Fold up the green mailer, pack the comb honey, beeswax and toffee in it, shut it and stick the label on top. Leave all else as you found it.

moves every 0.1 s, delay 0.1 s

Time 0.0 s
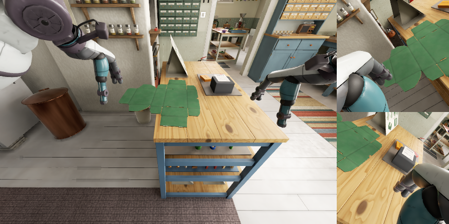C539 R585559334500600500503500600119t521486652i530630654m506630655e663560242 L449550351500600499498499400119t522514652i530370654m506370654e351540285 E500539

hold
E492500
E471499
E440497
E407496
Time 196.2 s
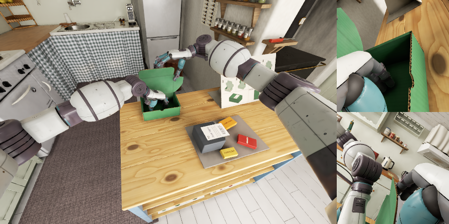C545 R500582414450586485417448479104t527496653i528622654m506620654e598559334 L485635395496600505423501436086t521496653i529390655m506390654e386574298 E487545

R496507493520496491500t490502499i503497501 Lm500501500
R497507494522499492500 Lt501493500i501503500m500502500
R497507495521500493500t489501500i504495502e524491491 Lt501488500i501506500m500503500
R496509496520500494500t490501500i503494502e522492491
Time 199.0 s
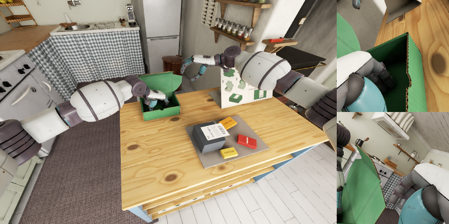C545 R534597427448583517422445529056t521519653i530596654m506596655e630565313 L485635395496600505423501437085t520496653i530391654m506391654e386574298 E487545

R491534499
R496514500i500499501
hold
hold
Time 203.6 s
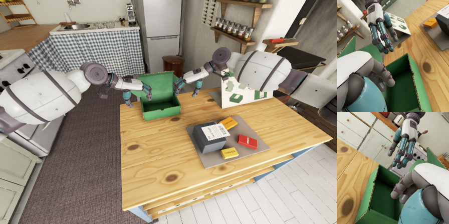C545 R528605397478597508403479494084t521505653i530610655m506610655e635557311 L460606380512598518410518461084t522494653i530390654m506390654e360567276 E487545

hold
hold
hold
hold
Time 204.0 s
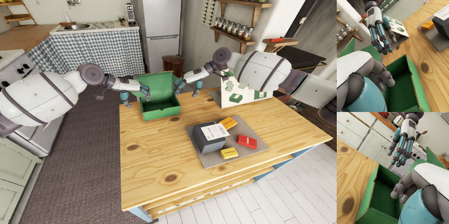C545 R528606397478597508403478494084t521505653i530610655m506610655e634557311 L460607379513598517410518461084t522494653i530390654m506390654e359567276 E487545

R499499499 L500500499
R499499498 L500501499
hold
R500499499 L499501500
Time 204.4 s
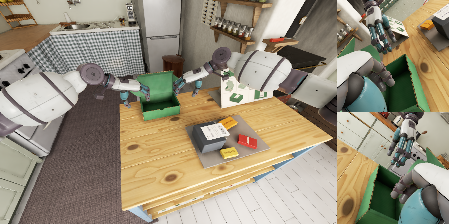C545 R527605396478597508403478494084t521505653i530610655m506610655e634557311 L460607379513598516410518461084t522494653i530390654m506390654e359567276 E487545

hold
R500500500
R499501500 L499500500t500498500i500503500m500501500
R484501496 L483500503501498495500t500495500i500506500m500505500
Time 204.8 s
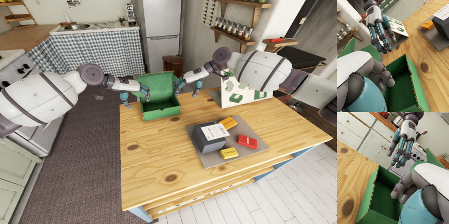C545 R527605396478597508403478494084t521505653i530610655m506610655e634557311 L460607379513598517410518461084t522494653i530390654m506390654e359567276 E487545

R465501491500501499500 L462501507502496490500t500491500i500509500m500508500e485509474
R452501491499505497500 L447502508503494486500t500489500i500510500m500510500e482513466
R450501495499510494500 L444502509504494485500t500490500i500506500m500505500e485517467
R454502497499513493500e478488519 L446503509504494485500t500497500i500505500m500505500e489520469
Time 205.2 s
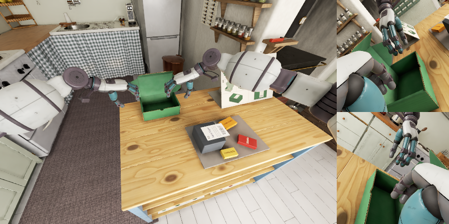C545 R511606394483598508402483501084t521505653i530610655m506610655e628556317 L442607383528594522417535456063t522483653i530401654m506399655e353572264 E487545

R459503499499515493500e477486519 L450503511504494485500t500497500m500504500e494520474
R463509501498515493500e475488519 L457502520503494488500t500498500i500503500m500502500
R465518502498514494500e473494518 L467502531502496491500t500501500i500500501
R476531505499510496500e479504512 L484502541501498495500t500501500m500501500
